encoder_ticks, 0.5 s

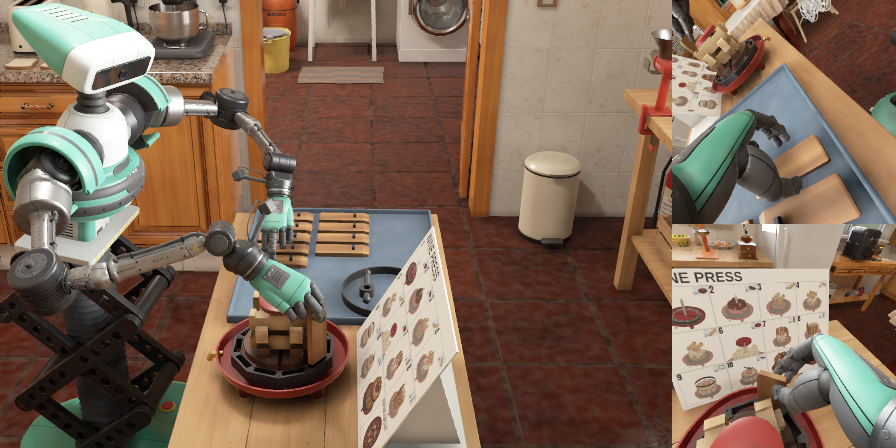R joints 53 66 -33 95 60 -59 59, 627 -375 191, 28 40 -87, 87 -49 5, 7, tips 15 35 124, 24 57 126, 6 58 125, -10 43 56, -22 42 51. L joints 75 56 -81 113 93 -51 -33, 429 81 39, 0 -2 -100, -14 99 -2, 51, tips 15 -14 125, 23 -80 126, 7 -79 125, -10 -40 66, -21 -39 59. Torso joints 226. Base. Camera 900 -1619 1030, -16 87 -46, 98 18 0
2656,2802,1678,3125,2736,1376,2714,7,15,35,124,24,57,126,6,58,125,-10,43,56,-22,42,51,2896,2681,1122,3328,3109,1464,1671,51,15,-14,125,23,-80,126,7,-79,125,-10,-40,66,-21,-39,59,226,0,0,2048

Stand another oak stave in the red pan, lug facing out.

2642,2805,1676,3129,2727,1388,2726,0,17,52,118,22,48,122,5,50,122,-11,43,56,-21,41,51,2882,2677,1116,3320,3099,1476,1663,51,15,-13,125,23,-80,126,7,-79,125,-10,-40,66,-21,-39,59,226,0,0,2048
